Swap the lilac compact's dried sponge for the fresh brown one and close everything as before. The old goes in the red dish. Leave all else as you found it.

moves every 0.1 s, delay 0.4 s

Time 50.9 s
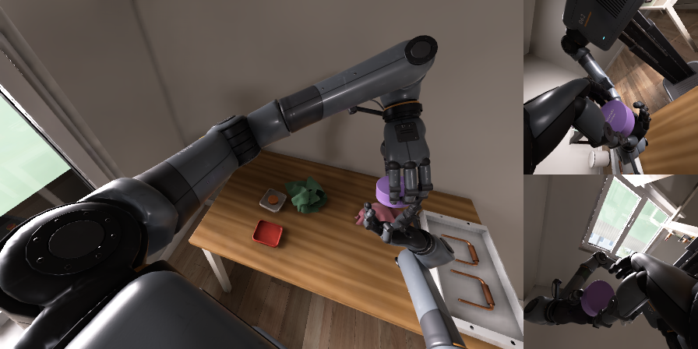C547 R575600317469407518405530496088t517495624i528599625m506599625r487540566e577616230 L570584320531594482524511596064t516494624i527414625m506412625r484419621e482564333

hold
hold
L500506499
L501511498
L502513497
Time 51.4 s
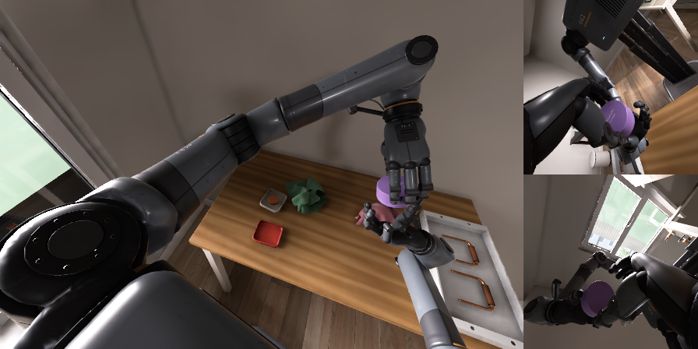C547 R575600317469407518405530496088t517495624i528599625m506599625r487540566e577616230 L570584320531593482524511596064t516494624i527414625m506412625r484419621e482564333

L502512497
L502511498
L502509498
L502505499
hold
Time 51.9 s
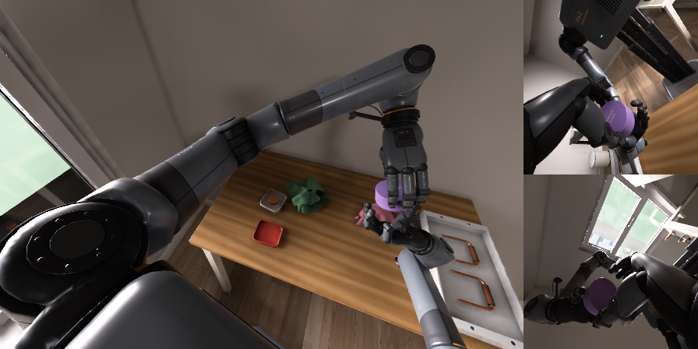C547 R575600317469407518405530496088t517495624i528599625m506599625r487540566e577616230 L570588319531593482524511596064t516494624i527414625m506412625r484419621e482566332

hold
hold
hold
Rt500503500i500498500m500497500 Lt504468496i498521498m500512498
Rt500505500i500496500m500495500 Lt506451488i497531495m500517497
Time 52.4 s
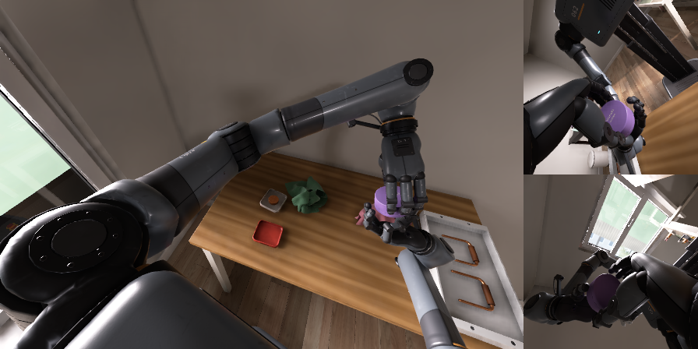C547 R575600317469407518405530496088t517495624i528599625m506599625r487540566e577616230 L571591319531593482524511596064t516494624i527414625m506412625r484419621e483567332

Rt500505500i500496500m500495500 Lt507446484i497534493m500519496
Rt500505500i500496500m500495500 Lt507445482i497535492m500520496r500502500
Rt500505500i500496500m500495500 Li497536492
Rt500505500i500496500m500495500 Lm500521496
Rt500505500i500496500m500495500
Rt500505500i500496500m500499500
Rt500505500i500496500
Rt500501500i500501500m500499500
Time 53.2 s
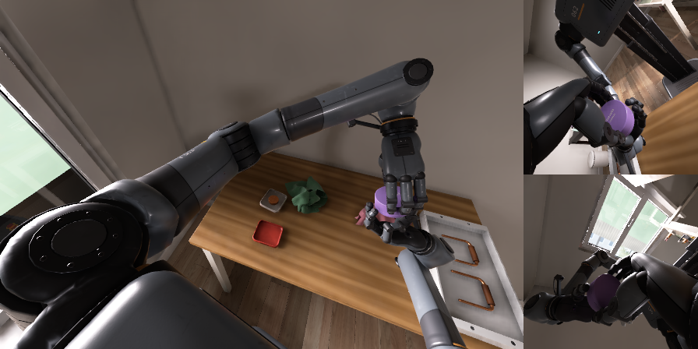C547 R575600317469407518405530496073t517502624i528592625m506591625r487540566e577616230 L571591319531593482524511596063t517492624i527414625m506412625r485421621e483567332

Rt501521499i499491500m500489499r500500499
Rt503542492i498480499m500478496r500500497
Rt505555483i498471497m500471493
Rr500500497
Rt506555481i498470495m500469492r500500497
hold
Rr500500497
L500499500499497500500
